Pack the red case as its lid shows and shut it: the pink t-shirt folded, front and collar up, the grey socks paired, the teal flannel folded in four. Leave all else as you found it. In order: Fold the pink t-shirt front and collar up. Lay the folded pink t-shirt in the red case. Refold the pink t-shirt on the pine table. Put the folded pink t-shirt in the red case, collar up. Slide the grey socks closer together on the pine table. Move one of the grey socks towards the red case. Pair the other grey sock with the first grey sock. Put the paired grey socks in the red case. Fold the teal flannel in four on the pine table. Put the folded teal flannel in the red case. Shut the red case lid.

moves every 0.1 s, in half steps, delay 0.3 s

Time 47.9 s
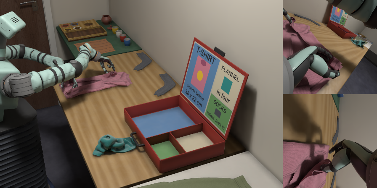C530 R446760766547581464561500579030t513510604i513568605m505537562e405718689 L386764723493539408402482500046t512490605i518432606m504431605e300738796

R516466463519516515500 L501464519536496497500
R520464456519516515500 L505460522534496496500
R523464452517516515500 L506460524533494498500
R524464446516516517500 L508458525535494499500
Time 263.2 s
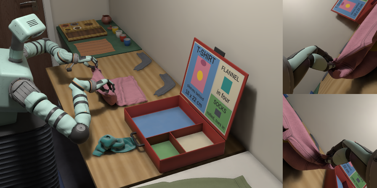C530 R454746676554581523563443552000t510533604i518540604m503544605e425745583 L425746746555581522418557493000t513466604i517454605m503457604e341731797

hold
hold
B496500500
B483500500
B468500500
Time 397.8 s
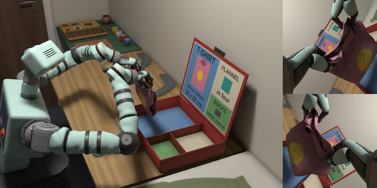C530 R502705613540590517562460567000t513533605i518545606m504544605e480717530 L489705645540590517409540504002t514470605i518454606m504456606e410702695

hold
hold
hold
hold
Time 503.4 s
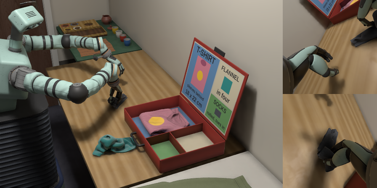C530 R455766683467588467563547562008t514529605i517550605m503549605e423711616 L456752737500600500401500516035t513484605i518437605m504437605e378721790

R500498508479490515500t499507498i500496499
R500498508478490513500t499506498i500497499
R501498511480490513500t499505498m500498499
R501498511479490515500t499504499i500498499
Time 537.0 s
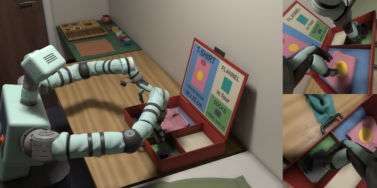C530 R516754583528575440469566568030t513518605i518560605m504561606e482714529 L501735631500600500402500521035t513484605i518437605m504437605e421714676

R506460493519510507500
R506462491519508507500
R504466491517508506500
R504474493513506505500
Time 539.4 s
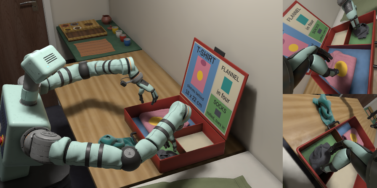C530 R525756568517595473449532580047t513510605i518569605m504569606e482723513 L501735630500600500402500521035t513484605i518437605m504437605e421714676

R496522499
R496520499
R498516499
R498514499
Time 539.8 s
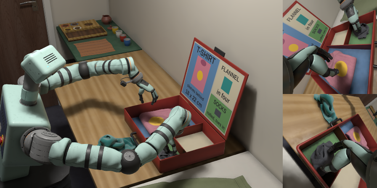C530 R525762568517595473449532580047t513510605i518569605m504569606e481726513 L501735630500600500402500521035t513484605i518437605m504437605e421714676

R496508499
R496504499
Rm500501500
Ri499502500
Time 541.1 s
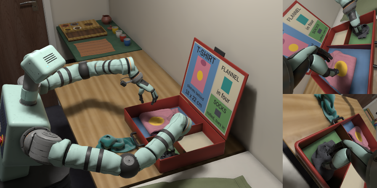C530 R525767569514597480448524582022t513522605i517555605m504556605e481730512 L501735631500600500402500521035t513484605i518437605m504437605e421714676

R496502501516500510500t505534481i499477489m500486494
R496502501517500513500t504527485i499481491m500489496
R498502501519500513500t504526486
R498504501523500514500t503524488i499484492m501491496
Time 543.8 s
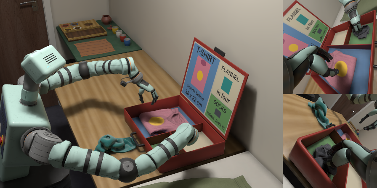C530 R524766571501600499446502584007t512528605i518547605m504547605e480732511 L501735630500600500402500521035t513484605i518437605m504437605e421714676

R498482499478500488500
R498484499479500486500
R498484499479500486500
R498484499479500486500
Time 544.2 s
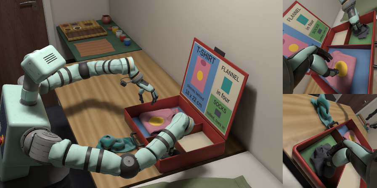C530 R524762570511598482448521583006t512528605i518547605m504547605e481727512 L501735630500600500402500521035t513484605i518437605m504437605e421714676

R498484499477500486500
R498484499479502486500
R498488499481502487500
R498490499482500489500
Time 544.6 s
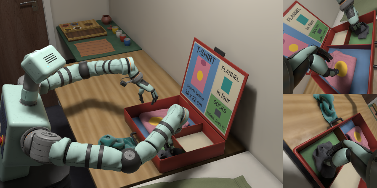C530 R525759570521592467451540578006t512528605i518547605m504547605e482723515 L501735630500600500402500521035t513484605i518437605m504437605e421714676

R498490499482500489500
R498492499486500490500
R498494501489500493500
hold
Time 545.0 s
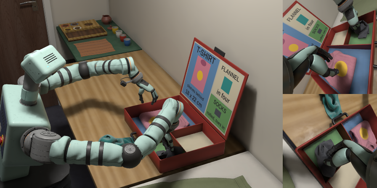C530 R525757569529583453456555571006t512528604i518547605m504547605e483719517 L501735630500600500402500521035t513484605i518437605m504437605e421714676

hold
hold
hold
R499492498
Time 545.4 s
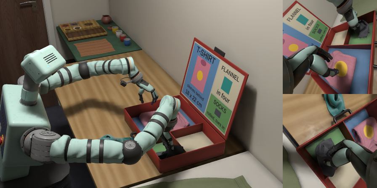C530 R526756569532579448459562567006t512529604i518547605m504547605e483719519 L501735630500600500402500521035t513484605i518437605m504437605e421714676

R499488496500502500500
R502482494
R502478492
R503480490500502500500
R504484491
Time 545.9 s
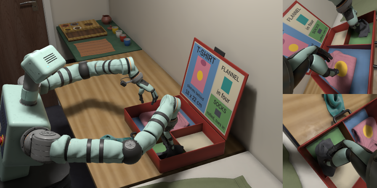C530 R526754568532579447459561567006t512529604i518547605m504547605e483717519 L501735630500600500402500521035t513484605i518437605m504437605e421714676

R505492489498502499500
R505498487
R505500489500502500500
R503502490501502498500
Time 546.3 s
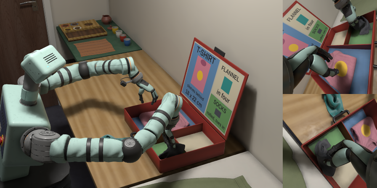C530 R527752566531579447460562568006t512529604i518547605m504547605e483716518 L501735630500600500402500521035t513484605i518437605m504437605e421714676

R499506496499502498500
R496508499
R495512503498500499500
R495514503497500497500
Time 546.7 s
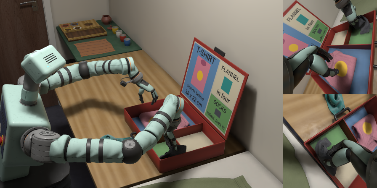C530 R529753564531578446461562568006t512529604i518547605m504547605e483716517 L501735630500600500402500521035t513484605i518437605m504437605e421714676

R495512503
R495510503498500499500
R493508504496500499500
R490506508495498497500
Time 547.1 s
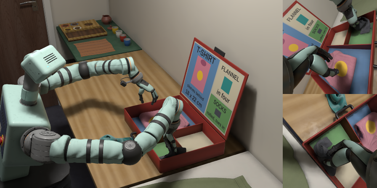C530 R528756565532577445462564567006t512529604i518547605m504547605e483718517 L501735630500600500402500521035t513484605i518437605m504437605e421714676

R489504512495498495500
R488502513495500497500
R488500513493498496500
R488502515493498496500
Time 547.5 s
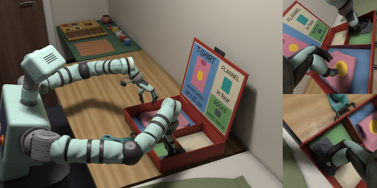C530 R527759567534574442463567564006t512529604i518547605m504547605e483719519 L501735630500600500402500521035t513484605i518437605m504437605e421714676

R486502515495500497500
R486502515495500497500
R488504513495498497500
R488506513495498497500
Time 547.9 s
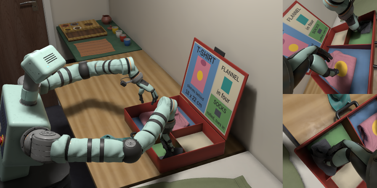C530 R525760570536570439464571561006t512529604i518547605m504547605e483719522 L501735630500600500402500521035t513484605i518437605m504437605e421714676

R486506515495498497500
R486506515493496496500
R488508513493496496500
R489508512495498497500
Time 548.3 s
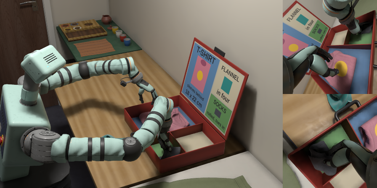C530 R523762573539567436465575557006t512529604i518547605m504547605e482720525 L501735630500600500402500521035t513484605i518437605m504437605e421714676

R492504506497498497500
R493500504497498497500
hold
R496498501
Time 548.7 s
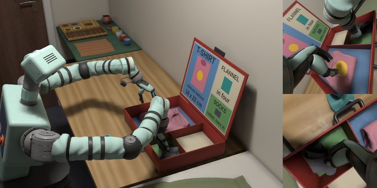C530 R521764576542563434466578553006t512529604i518547605m504547605e482721528 L501735631500600500402500521035t513484605i518437605m504437605e421714676

hold
hold
hold
hold
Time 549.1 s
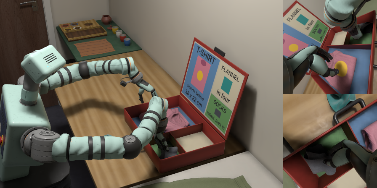C530 R521764576542562434467579552006t512529604i518547605m504547605e482721529 L501735630500600500402500521035t513484605i518437605m504437605e421714676

R495496497500498500500
R491498496502496501500
R486500496502496501500
R483500495501496502500
R485498494503496503500
R489498495504496501500
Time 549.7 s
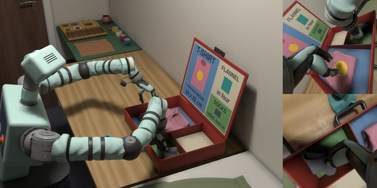C530 R519764576544562435465578552006t512529604i518547605m504547605e482721527 L501735630500600500402500521035t513484605i518437605m504437605e421714676

hold
hold
hold
Rt501501500i500501500m499501500
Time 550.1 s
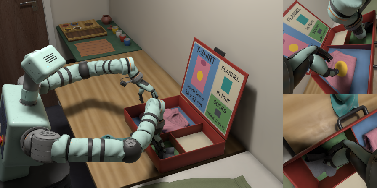C530 R517765575545564438463577552006t512529604i518547605m504547605e482722524 L501735630500600500402500521035t513484605i518437605m504437605e421714676

Rt501497500i500505500m499505500
Rt500493500i500509500m500510500
Rt500492500i500510500m500510500
hold
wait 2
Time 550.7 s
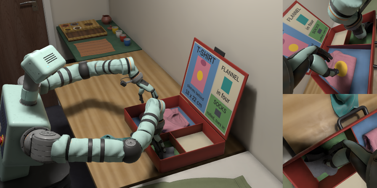C530 R517765575545564438463577552017t512524605i518554605m503554605e482722524 L501735630500600500402500521035t513484605i518437605m504437605e421714676

hold
R499494498
hold
R499492496
R501492496
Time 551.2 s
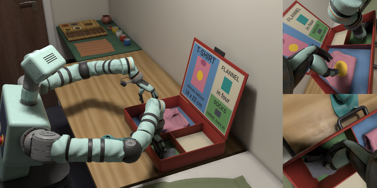C530 R517765575545564438463577552026t512520605i518559605m503559605e482722524 L501735630500600500402500521035t513484605i518437605m504437605e421714676

hold
R499494498
R496494499502500501500
R495496503505500503500
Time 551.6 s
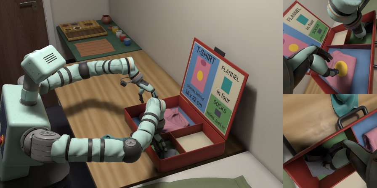C530 R518764575545564438463577552026t512520605i518559605m503559605e482721524 L501735630500600500402500521035t513484605i518437605m504437605e421714676

R494496507507500506500
R491496510507502506500
R488496513507502504500e497512512
R486496515507502504500
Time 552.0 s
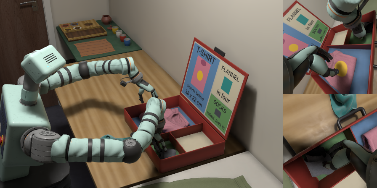C530 R517764575543567440461574555026t512520605i518559605m503559605e482721524 L501735630500600500402500521035t513484605i518437605m504437605e421714676

R486496513507500506500
R491496512507500506500
R491494510509502506500
R492490508513502507500
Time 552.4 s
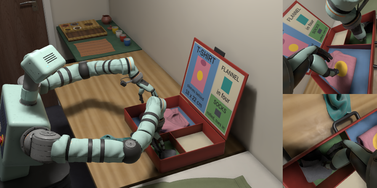C530 R515764579540572443459569559026t512520605i518559605m503559605e482723525 L501735630500600500402500521035t513484605i518437605m504437605e421714676

R495484505516502508500
R495478503516504510500
R495474503514504510500
R498470501514504510500
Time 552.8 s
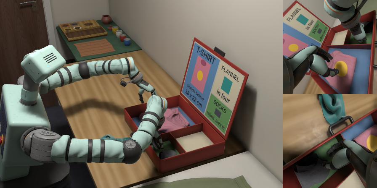C530 R514762581534579449456561566026t512520605i518559605m503559605e482723524 L501735631500600500402500521035t513484605i518437605m504437605e421714676

R498466499514506508500
R500462500513512505500
R504456501513518505500
R506450502513520507500
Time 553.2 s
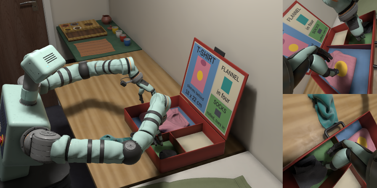C530 R513757582527586457454550573026t512520605i518559605m503559605e482721521 L501735631500600500402500521035t513484605i518437605m504437605e421714676

R508450502511518505500
R508452502509518504500
R506458502509516504500
R504468501509514504500
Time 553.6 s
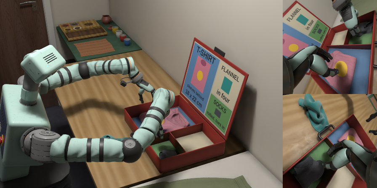C530 R515747583517591463463541583026t512520605i518559605m503559605e483716520 L501735630500600500402500521035t513484605i518437605m504437605e421714676

R500480500508510502500
R498490499
hold
hold
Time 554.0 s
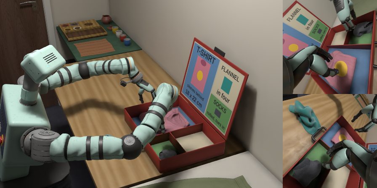C530 R516741583511594467471534589026t512520605i518559605m503559605e483713519 L501735630500600500402500521035t513484605i518437605m504437605e421714676

hold
R498496499502508501500t500496500i500504500m500504500 L496496501
R498492501504514501500 L495496503
R495488503506518500500 L495496505
R495484505508520500500 L492496506
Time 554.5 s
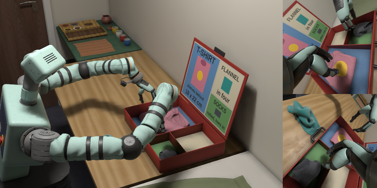C530 R516741583510594468473534590028t512520605i518560605m503560605e483713518 L501735631500600500402500521035t513484605i518437605m504437605e420714676

R494482507510522501500 L489496510
R494480509510524501500 L489496512
R496482509510526501500 L488496513
R496482509512526501500 L488496513
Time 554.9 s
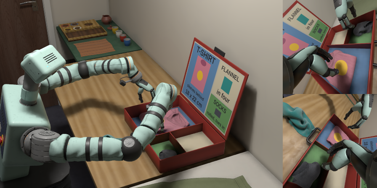C530 R515738585505596473487528595034t512517605i518563605m503563605e483713516 L500734632500600500402500521035t513484605i518437605m504437605e419714678

R494486509512526501500 L488496515
R494488507510524501500 L487494517
R494490507508522500500 L485494517
R494492507509522498500 L485496517
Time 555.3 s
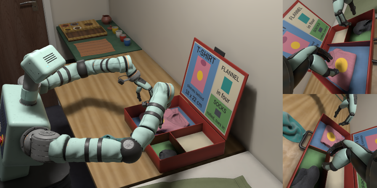C530 R514735587499598480507520598034t512517605i518563605m503563605e483712512 L498734635500600500402500521035t513484605i518437605m504437605e417714680

R496494507509524496500 L487496517
R496494509507524496500e501512498 L486494515
R496494509507524498500 L486494515
R496496507509524498500 L488496515
